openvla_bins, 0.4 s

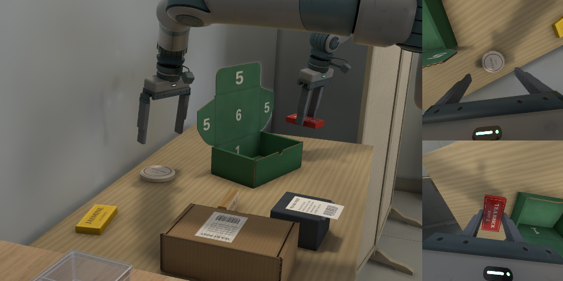R 299 -69 1701, -16 90 41, -66 21 -72, 55. L -140 -19 1488, -16 90 41, -67 21 -71, 128. Base. Camera 573, 3 -95 -31

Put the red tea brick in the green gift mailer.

72 144 81 128 129 127 102 127 128 128 128 128 128 255 128 128 128
